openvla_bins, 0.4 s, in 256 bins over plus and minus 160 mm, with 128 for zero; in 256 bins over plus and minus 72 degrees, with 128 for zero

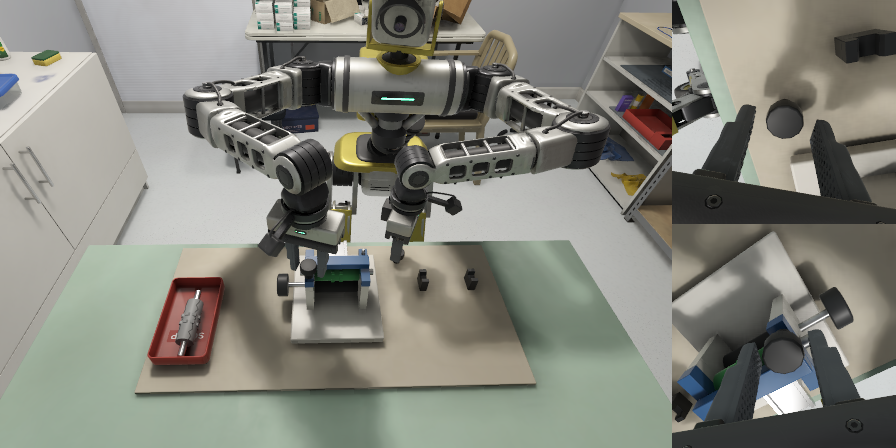R -47 71 657, -2 71 71, -96 -22 19, 38. L 134 50 811, -1 71 71, -38 65 -66, 44. Camera 1498, 2 -71 -71

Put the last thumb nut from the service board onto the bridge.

128 128 128 129 68 69 88 128 136 136 128 118 118 103
